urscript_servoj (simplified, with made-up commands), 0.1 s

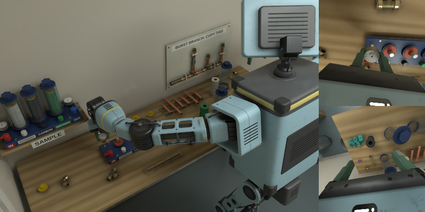R joints 108 65 -87 112 -82 98 -131, 402 -331 270, 0 1 -100, 0 100 1, 110. L joints 82 61 -76 54 83 -84 162, 489 604 106, 0 2 -100, -17 -99 -2, 40. Torso joints 510. Base. Camera -504 877 1190, 64 -39 -67, -54 -84 -2
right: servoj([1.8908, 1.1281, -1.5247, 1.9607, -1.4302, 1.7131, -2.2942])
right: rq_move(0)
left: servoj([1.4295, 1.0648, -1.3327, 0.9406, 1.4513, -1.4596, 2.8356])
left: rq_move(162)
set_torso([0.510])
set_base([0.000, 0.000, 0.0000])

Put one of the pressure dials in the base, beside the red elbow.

left: servoj([1.4017, 1.0473, -1.3302, 0.9127, 1.4530, -1.4337, 2.8283])
left: rq_move(185)
set_base([0.000, 0.000, -0.0001])
